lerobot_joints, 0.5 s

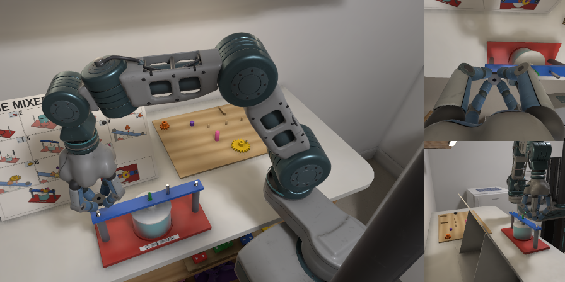R joints -9 -66 27 80 1 73 -154, 344 443 170, 0 -1 -100, -68 -73 0, 22, tips 0 -20 156, 21 0 156, 0 21 157, -20 0 157. Torso joints 551. Base. Camera -136 425 736, 66 -34 -66, -41 -91 6
{"j1.pos": -8.7, "j2.pos": -65.6, "j3.pos": 26.8, "j4.pos": 80.1, "j5.pos": 1.1, "j6.pos": 73.3, "j7.pos": -153.6, "grip.pos": 14, "thumb_x.pos": 0.0, "thumb_y.pos": -20.2, "thumb_z.pos": 156.5, "index_x.pos": 20.8, "index_y.pos": 0.0, "index_z.pos": 156.2, "middle_x.pos": 0.0, "middle_y.pos": 20.5, "middle_z.pos": 156.9, "ring_x.pos": -20.1, "ring_y.pos": 0.0, "ring_z.pos": 156.7, "t1.pos": 551.3, "forward.pos": 0.0, "left.pos": 0.0, "turn_left.pos": 0.0}

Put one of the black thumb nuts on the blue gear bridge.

{"j1.pos": -9.3, "j2.pos": -65.7, "j3.pos": 29.0, "j4.pos": 80.2, "j5.pos": 0.4, "j6.pos": 70.7, "j7.pos": -155.5, "grip.pos": 4, "thumb_x.pos": 0.0, "thumb_y.pos": -12.1, "thumb_z.pos": 152.5, "index_x.pos": 8.8, "index_y.pos": 0.0, "index_z.pos": 150.2, "middle_x.pos": -1.0, "middle_y.pos": 4.5, "middle_z.pos": 148.9, "ring_x.pos": -6.0, "ring_y.pos": 0.0, "ring_z.pos": 149.7, "t1.pos": 551.4, "forward.pos": 0.0, "left.pos": 0.0, "turn_left.pos": 0.0}
